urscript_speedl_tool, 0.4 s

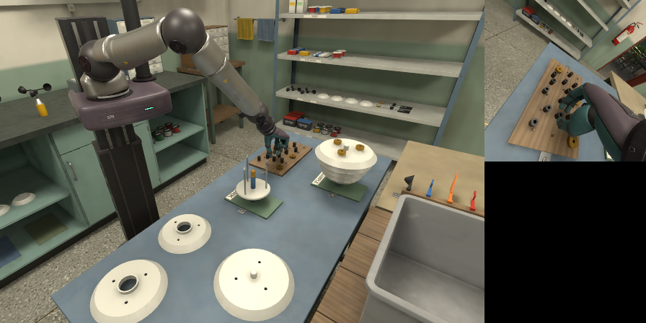R 111 530 942, 0 100 0, 71 0 70, 17, tips 15 31 124, 24 63 126, 6 63 125, -10 40 66, -22 39 60. Base. Camera 577, -1 51 86, 100 3 0

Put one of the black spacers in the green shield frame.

speedl(in_tool([0.001, 0.001, 0.026, 0.00, 0.00, 0.00]), a=5)
rq_move(238)
set_thumb([0.000, 0.001, 0.000])
set_index([0.000, -0.003, 0.000])
set_middle([0.000, -0.002, 0.000])
set_ring([0.000, 0.000, 0.000])
set_little([0.000, 0.000, 0.000])
set_base([0.000, 0.000, 0.000])
